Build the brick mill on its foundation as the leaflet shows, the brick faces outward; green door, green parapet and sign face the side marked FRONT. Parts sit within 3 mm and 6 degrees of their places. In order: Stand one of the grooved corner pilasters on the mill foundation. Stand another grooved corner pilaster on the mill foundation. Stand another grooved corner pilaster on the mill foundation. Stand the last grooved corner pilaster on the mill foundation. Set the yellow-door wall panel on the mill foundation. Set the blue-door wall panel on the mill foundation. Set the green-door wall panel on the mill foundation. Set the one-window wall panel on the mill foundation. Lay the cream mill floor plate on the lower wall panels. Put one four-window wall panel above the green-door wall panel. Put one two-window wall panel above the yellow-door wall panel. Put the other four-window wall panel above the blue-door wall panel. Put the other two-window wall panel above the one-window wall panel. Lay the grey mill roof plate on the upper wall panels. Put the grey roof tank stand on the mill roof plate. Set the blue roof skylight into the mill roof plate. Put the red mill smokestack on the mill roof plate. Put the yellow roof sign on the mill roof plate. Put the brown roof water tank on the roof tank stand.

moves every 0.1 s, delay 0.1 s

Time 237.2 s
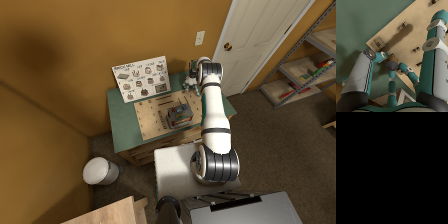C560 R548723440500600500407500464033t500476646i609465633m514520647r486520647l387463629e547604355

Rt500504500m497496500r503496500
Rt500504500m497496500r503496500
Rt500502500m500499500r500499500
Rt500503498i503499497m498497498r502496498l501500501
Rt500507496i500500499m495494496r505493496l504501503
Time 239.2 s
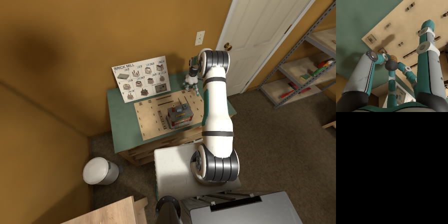C560 R545708428500600501407500464024t500480646i595469643m511516646r488516646l404469642e545581348

R490474458
R490474458
R490474458
R490473458
R489474458
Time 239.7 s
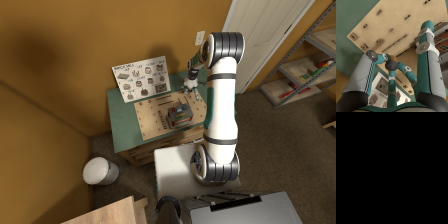C560 R540695406500600501407500464024t500480646i595469643m511516646r488516646l406470644e543560334

R490474458
R490475458
R490477458499499500500
R490483459
R490489461
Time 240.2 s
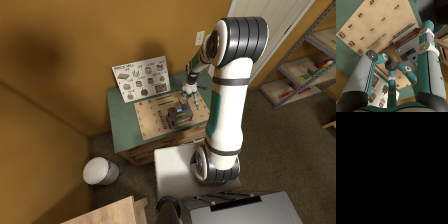C560 R535683384500600501407501464024t500480646i595469643m511516646r488516646l406470644e541544316

R492496467
R494501475
R497504485
R499505493
R501503498
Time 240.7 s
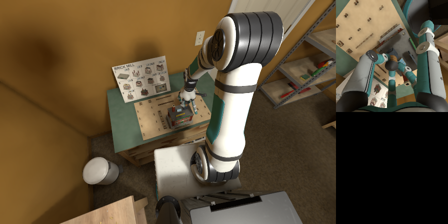C560 R532684373500600500407500464024t500480646i595469643m511516646r488516646l406470644e540541310

hold
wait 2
R501500499
R500501499
R500503499501500500500
R500504499
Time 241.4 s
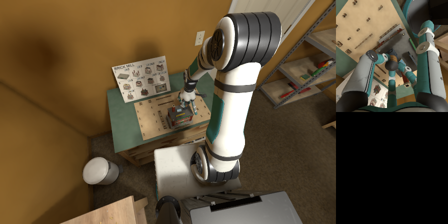C560 R532684373500600500407500464024t500480646i595469643m511516646r488516646l406470644e540541311

R501505498501500499500
R501505499
R501504499
R501503499
R501502499
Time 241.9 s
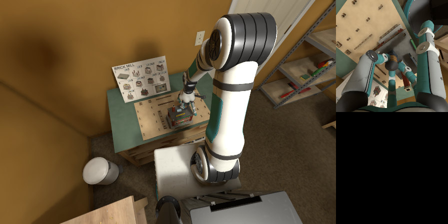C560 R532687373501600501407502464024t500480646i595469643m511516646r488516646l406470644e540542313

hold
hold
R501501499t500505498i502499499m497497499r503496498
R501500499t500500501i501500500m499500500r500500501
Rt500499500m500501500r500501500
Rm500501500r500501500
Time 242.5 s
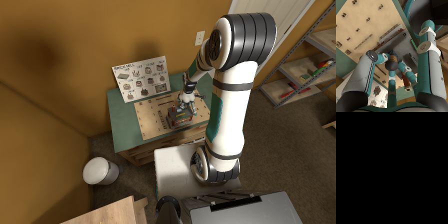C560 R532687373501600501407502464026t500478647i595470643m512517646r488517647l406470644e540542313

Rt500499499m501501499r499501499
Ri502499499m501501500l499500499
Rt500495500i505498497m504505500r496505500l496499497
Rt500492500i510496493m505507500r495507500l489496493
R501497499i513495490l487496491
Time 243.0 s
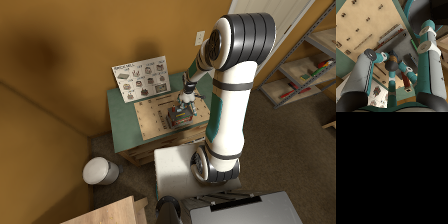C560 R532687373501600501407501464037t500473646i598468641m515521646r485521646l402468641e540542313

R501493499i510497492l489496492
R501487499t500499501i505499496m501502501l496498496
R501481499i504499497l496499496
R501475498l496499497
R501472497
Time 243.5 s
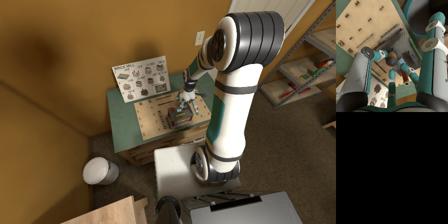C560 R532680373501600502407502464045t500470647i608465634m518525647r482525646l394466636e540539307

R502470493i505498496
R502471489499500501500l496499497
R503473486l496499496
R503477486l496499496
R502483488l497499497
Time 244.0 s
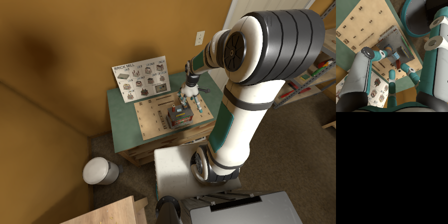C560 R532665368500600501407501464045t500470647i612464630m518525647r482525646l389464631e543534293

R501489491499500500500
R501495496
hold
hold
hold
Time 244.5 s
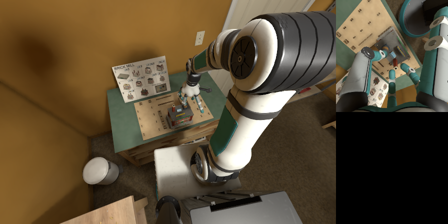C560 R533663366500600500407500464045t500470647i612464630m518525647r482525646l387464629e543533290

R501499499
hold
hold
hold
hold
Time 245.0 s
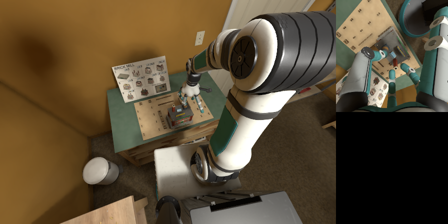C560 R533663366500600500407500464045t500470647i612464630m518525647r482525646l387464629e543533290

hold
hold
